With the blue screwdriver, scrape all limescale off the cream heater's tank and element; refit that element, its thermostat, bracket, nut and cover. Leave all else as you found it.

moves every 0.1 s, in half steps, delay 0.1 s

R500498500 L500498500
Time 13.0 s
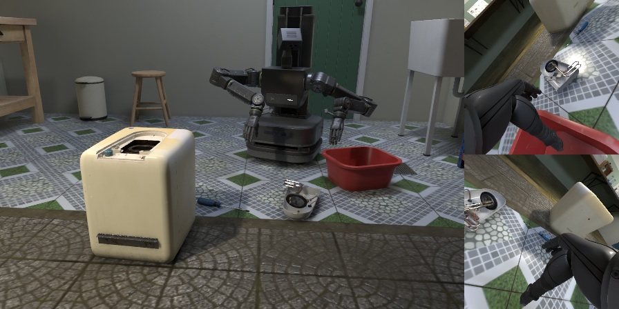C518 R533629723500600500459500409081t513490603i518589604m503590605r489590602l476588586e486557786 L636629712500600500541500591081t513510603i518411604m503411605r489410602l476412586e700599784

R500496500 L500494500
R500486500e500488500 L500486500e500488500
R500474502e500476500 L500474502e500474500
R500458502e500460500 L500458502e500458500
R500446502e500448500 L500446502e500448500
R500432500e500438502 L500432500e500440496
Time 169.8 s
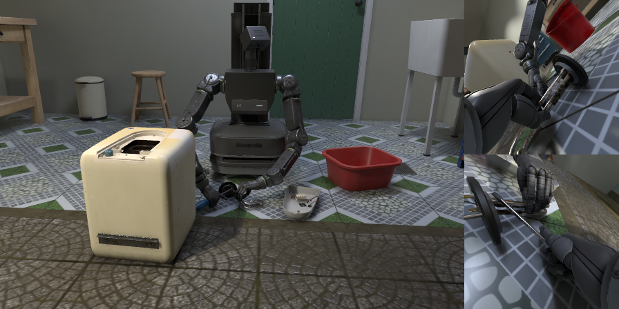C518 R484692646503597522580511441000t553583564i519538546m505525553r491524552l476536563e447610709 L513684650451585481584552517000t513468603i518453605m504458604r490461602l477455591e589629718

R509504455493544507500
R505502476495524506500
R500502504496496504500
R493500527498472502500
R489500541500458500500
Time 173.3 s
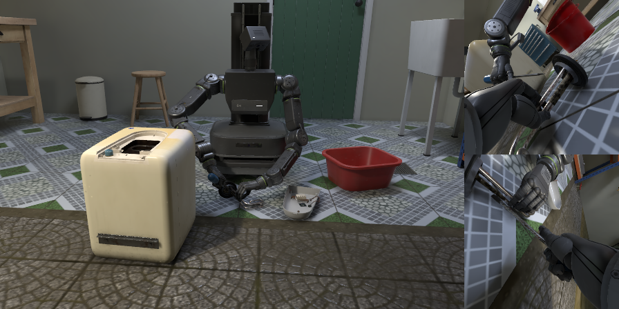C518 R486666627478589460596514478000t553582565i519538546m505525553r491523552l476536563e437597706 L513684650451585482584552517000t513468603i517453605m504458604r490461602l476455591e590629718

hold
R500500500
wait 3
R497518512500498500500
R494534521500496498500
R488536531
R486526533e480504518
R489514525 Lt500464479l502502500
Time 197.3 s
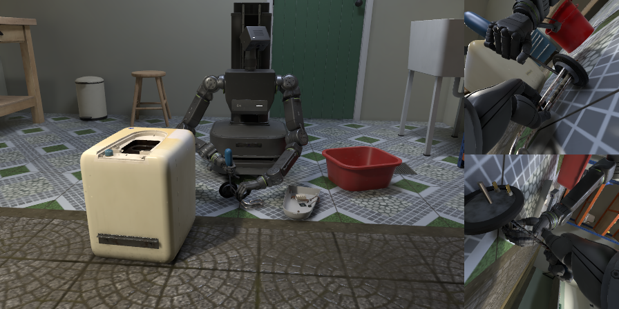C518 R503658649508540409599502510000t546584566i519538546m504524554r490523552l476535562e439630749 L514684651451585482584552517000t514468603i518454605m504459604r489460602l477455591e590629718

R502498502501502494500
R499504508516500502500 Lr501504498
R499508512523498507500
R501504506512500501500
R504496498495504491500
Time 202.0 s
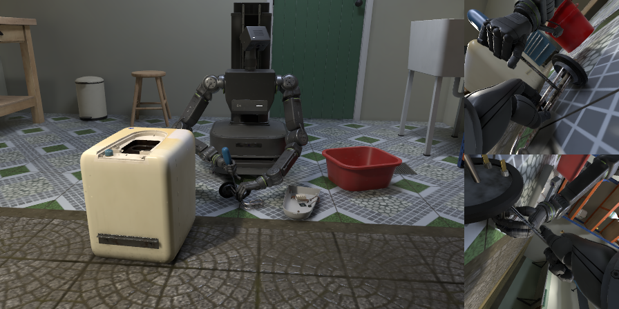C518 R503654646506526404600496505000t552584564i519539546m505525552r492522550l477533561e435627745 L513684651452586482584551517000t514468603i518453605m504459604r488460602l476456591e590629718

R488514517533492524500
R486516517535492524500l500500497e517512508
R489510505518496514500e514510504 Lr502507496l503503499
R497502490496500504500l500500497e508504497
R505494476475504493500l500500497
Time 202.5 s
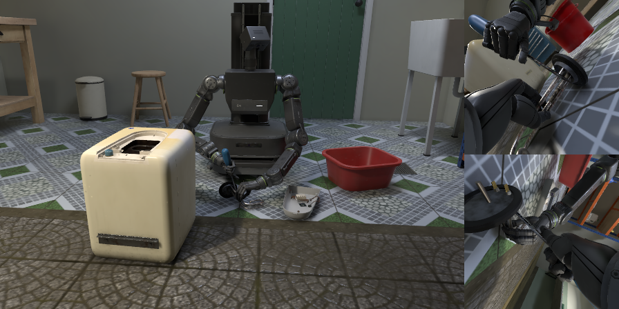C518 R502657649506542410600504508000t551584565i519539547m505526552r492522550l477533561e439629748 L513684651451586482584551517000t514468603i518453605m504459604r489460602l477455591e590629718

R512488467461506487500
R515486461454508483500
R510488465456508483500
R498496482475506493500
R492500501498502504500
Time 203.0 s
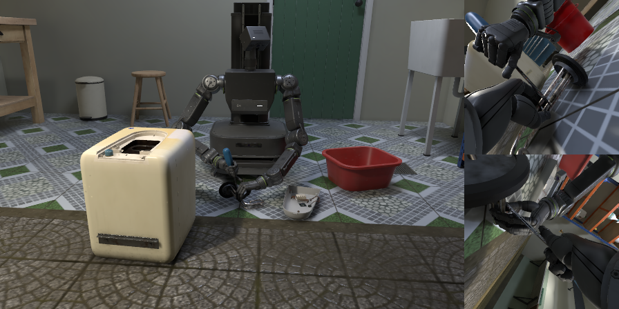C518 R505654643505520402600495504000t553582565i519539547m505526552r492522550l477532561e435625740 L513684651451586482584551517000t514468603i517453605m504459604r489460602l477455591e590629718

R490502515517496512500e541550563
R487506523530492518500e559562579
R480512532538492522500e551548566
R474516533542494523500e531528542
Re516514520
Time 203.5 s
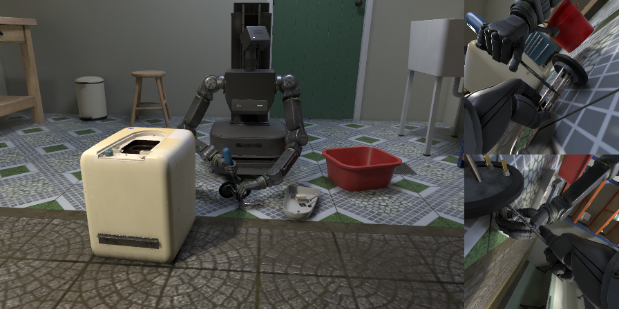C518 R504656646507533406600502508000t552583565i519539547m505526552r492522550l477532561e440630747 L513684651451586482584551517000t514468603i517453605m504459604r489460602l477455591e590629718

R487506507511500509500
R499496490488502499500l500500497
R508490479471504491500
R511488473463504486500 Li498524488l501503499
R518484470461504485500e444446429
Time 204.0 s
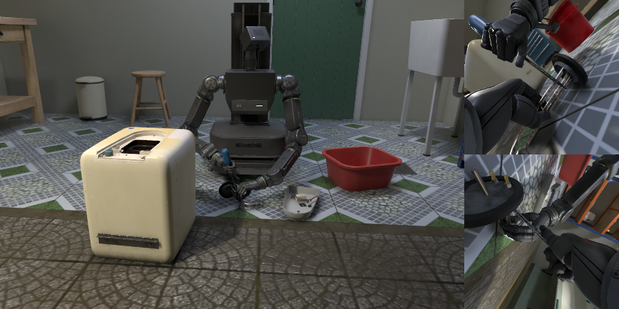C518 R503656646506535406600502507000t552583565i519539547m505526552r492522550l477532560e442632749 L513684651451586482584551517000t514468603i517453605m504459604r489460602l477455591e590629718

R507492473467508488500e428422405
R498498480477508491500e439426414
R489502491488504497500
R494500499500500502500l500500496e498498500
R497500506509498507500r499502495e543552559
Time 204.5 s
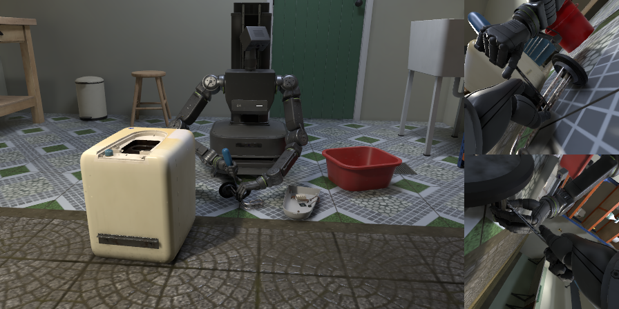C518 R505654643505519402600495504000t553583565i519539547m505526551r492522550l477532560e432622736 L513684650451586482584551518000t514468603i517453605m504459604r489460602l477455591e590629717

R492502513517496510500e570578589
R484508518520496514500e567566582
R479512526528496517500e547542560
R478514530536496520500e528522535
R481512524532496518500e514512518
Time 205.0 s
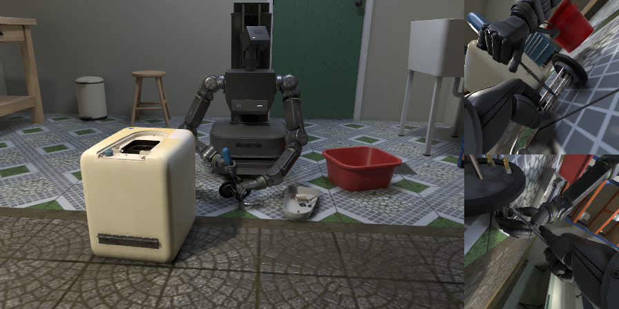C518 R504655646507531405600501507000t552583565i519539547m505526551r492522549l477532560e441631748 L513684651451585482584551517000t514468603i518453605m504459604r489460602l477455591e590629718

hold
R496502500500500504500
R504494484479502494500
R511492477467504488500
R511488471463506486500
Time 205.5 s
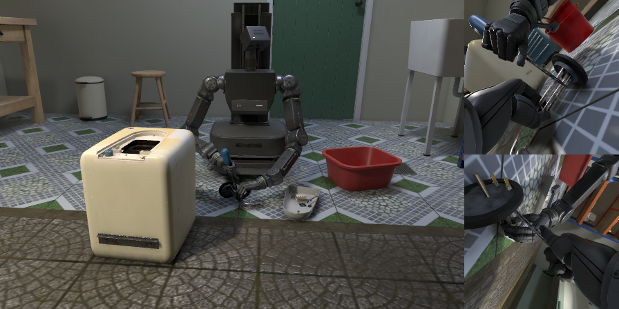C518 R503656647506537407600503507000t552583564i519539547m505526551r492522549l477532560e443633750 L513684651451586482584551517000t514468603i518453605m504459604r489460602l477455591e590629718

R511490471465508488500e437440422
R505492474471508491500e432428412
R498496484479506494500e444436425
R494500499498500500500e483484486
R492502513515496508500l500500496e527532545
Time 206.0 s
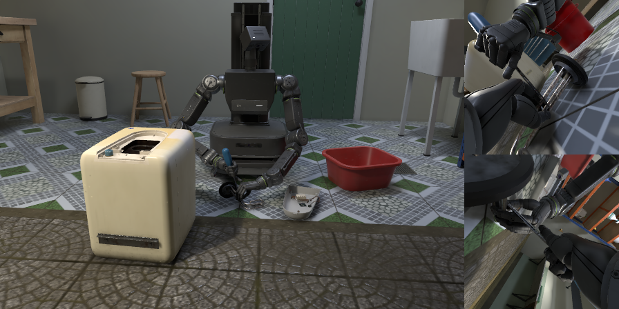C518 R505654643504519402600496503000t554583564i519539547m505526551r492522549l477532560e435624739 L513684650451586482584551517000t514468603i517453605m504459604r489460602l477455591e590629718

R490504515519496512500e541548561
R486506513515498510500e534538550
Re519520526
Rr499502495
Li498525487r502508495l503503499
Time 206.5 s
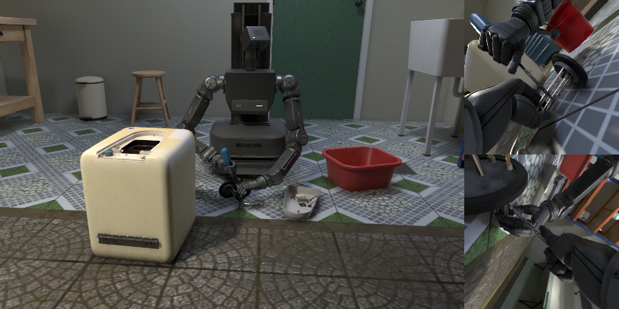C518 R503655644505528404600499505000t552583565i519539547m505526551r492522549l477531560e439629746 L513684651451585482584551517000t514468603i518453605m504459604r489460602l477455591e590629718

hold
R498500502
R497504510511496509500
R492508519524494515500
R489510527530492520500
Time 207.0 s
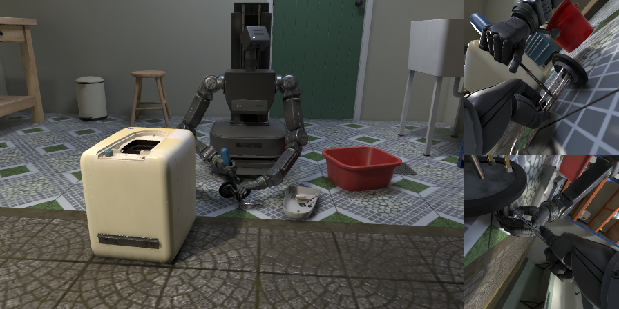C518 R503655645505530405600500506000t552583565i519539547m505526551r492522549l477531560e440630747 L513684651451585482584551517000t514468603i518453605m504459604r490460602l477455592e590629718

R485508524528494517500
R488502515511496509500
R496492502490500499500
R499490494481502494500
R499492494484500496500
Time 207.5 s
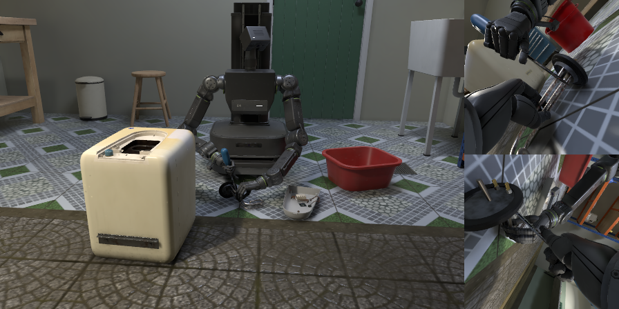C518 R502656648506539408600504508000t552583564i519539547m505526551r492522549l477531560e441631750 L513684651451585482584551517000t514468603i517453605m504459604r490460602l477455592e590629718

R498500500502498504500
R495508507518494514500
R495506506517496514500
R498502502503498506500
R501494494484502496500
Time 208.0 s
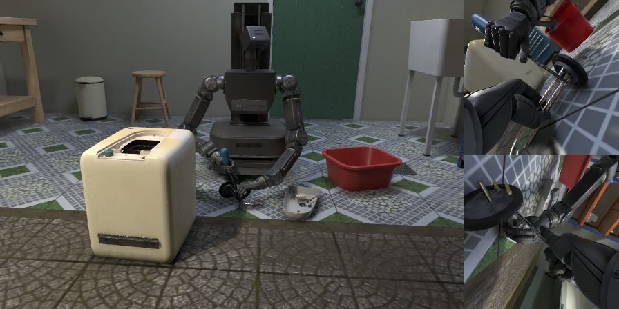C518 R502657649506542410599505509000t552583565i519539547m505526551r492522549l477531560e440631749 L513684651451585482584551517000t514468603i517453605m504459604r490460602l477455592e590629718

R503490490473502491500
R501494492482500496500e496498502
R498502500501498506500e506504501
R495506506517496512500e512506499
R495508507520496514500
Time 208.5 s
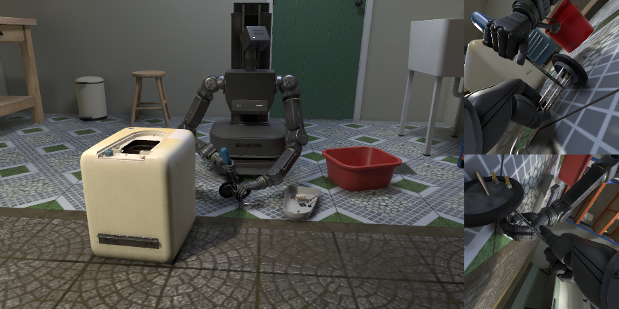C518 R502656648506536407600503508000t552583565i519539547m505526551r492522549l477531560e440631750 L513684651451586482584551517000t514468603i517453605m504459604r490460602l477455592e590629718

R496504504507498507500
R498496496488502497500
R501492492481502494500
R501494494 Lr501507496l501503498
R498500500501498506500
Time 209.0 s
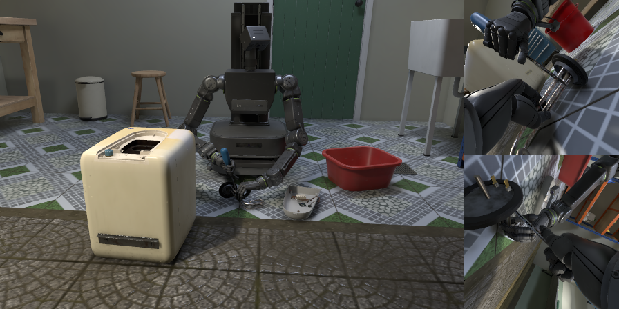C518 R502656648506537407600502507000t552583564i519539547m505526551r492522549l477531560e441631750 L513684651451585482584551517000t514468603i517453605m504459604r490460602l477455592e589629718

R495508507518496514500
R495508506517496512500
R498504500504498504500
R503494492483502494500
R506488485467502488500
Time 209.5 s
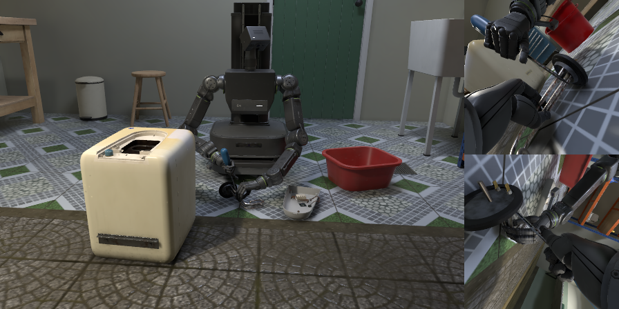C518 R502657648506542409600505508000t552583565i519539547m505526551r492522549l477531560e442632750 L513684651451585482584551517000t514468603i517453605m504459604r490460602l477455591e590629718

R512486487465504488500
R519486494473504491500
R528486505483504494500
R537486512
R527456507e549528528
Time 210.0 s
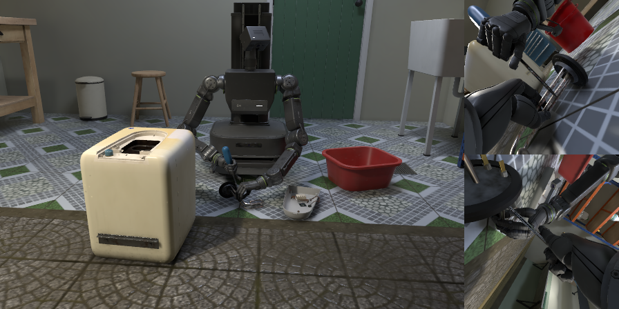C518 R505654647506525403600499505000t553582566i519539547m505526551r492522549l477531560e440631749 L513684651451585482584551517000t514468603i517453605m504459604r490460602l477455591e590629718

R506420497e542524519
R463408476e502500496
R424420459e457474473
R424448459e445466470
R449470472
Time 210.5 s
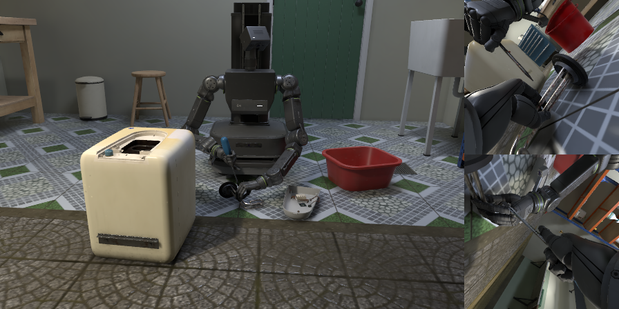C518 R501641644506524403600498505000t553582566i519539547m505526551r492522549l477531560e444633751 L513684651451585482584552517000t514468603i517453605m504459604r490460602l477455591e590629718

R475486487
hold
hold
hold
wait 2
R500502500
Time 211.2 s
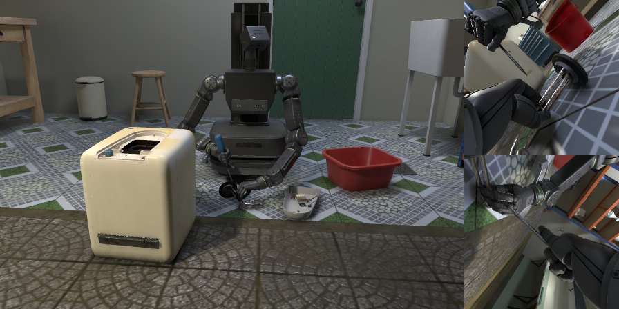C518 R497638641506524403600498505000t553582566i519539547m505526551r492522549l477531560e439630748 L513684651451585482584552517000t514468603i517453605m504459604r490460602l477455591e590629718

hold
hold
Ll503502499
hold
hold
hold
Ll501501499
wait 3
R534520520503496512500
R564538540505492525500
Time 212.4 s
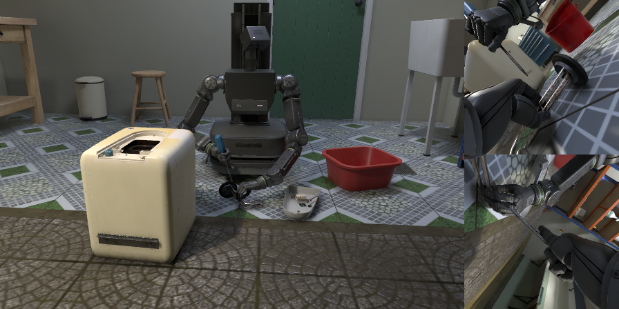C518 R497639641506524403600498505000t553582566i519539547m505526551r492522549l477531560e439630748 L513684651451585482584552517000t514468603i517453605m504459604r490460602l478455590e590629718

R575556547505492529500
R564560542503494525500
R541564529502496514500e534518518
R522560517 Ll501500500
R503548506
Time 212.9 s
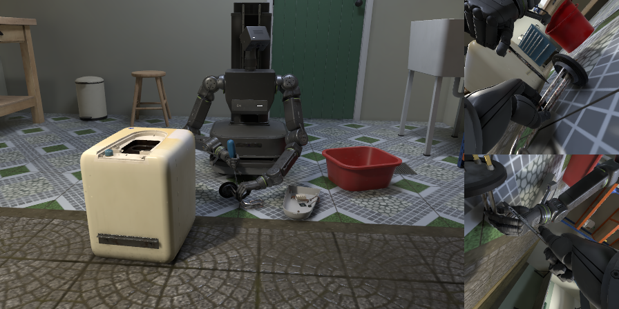C518 R507648648506527404599513509000t553582566i519539547m505526551r492522549l477531560e447634752 L513684651451585482584552517000t514468603i517453605m504459604r490460602l478455590e590629718

R486530496
R477516489
R471510487
R477506489
hold
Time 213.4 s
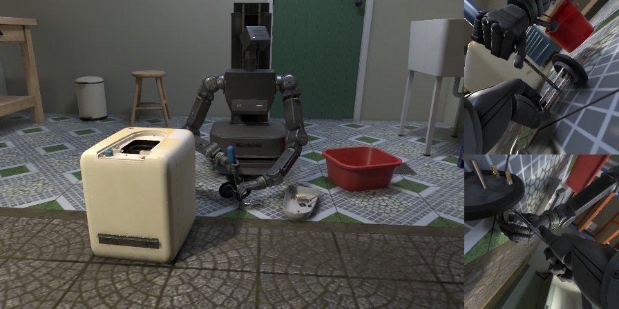C518 R506655648506528404599513510000t552583565i519539547m505526551r492522549l477531560e444633751 L513684651451585482584552517000t514468603i517453605m504459604r490460602l478454591e589629718

R491502495 Lm501515490l499500500
hold
hold
R506500483486502500500 Li498526486m501516488r502508494
R516498470478504497500
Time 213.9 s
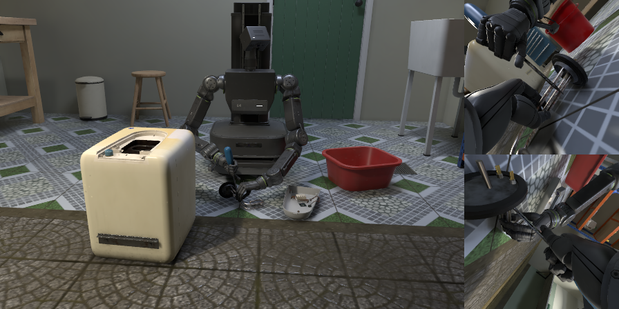C518 R505655648506529404599511510000t551584564i519539547m505526551r492522549l477531560e443632750 L513684651451586482584551518000t514468603i517453605m504459604r490460602l477454591e589629718

hold
R506498487490500503500 Lr499507494
R493500511505496509500e505506513
R487500525515494514500
R492500513507496509500 Lr499506496
